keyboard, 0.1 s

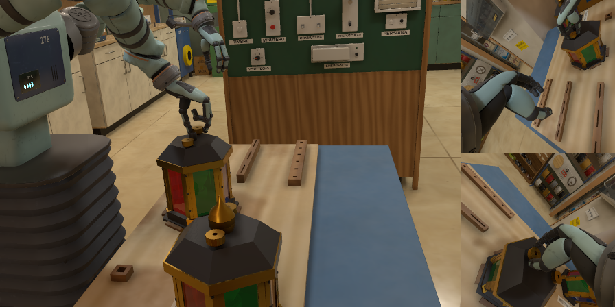R -96 289 942, 0 100 -1, 98 0 -21, 10, tips 8 23 104, 16 55 106, 5 38 58. L -58 203 1212, 0 100 0, -64 0 77, 34, tips 13 -16 104, 20 -62 105, 6 -62 105. Base. Camera 491, -3 35 94, 100 8 0

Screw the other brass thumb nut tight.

R> x10 thumb 0 -4 1 index -1 4 1
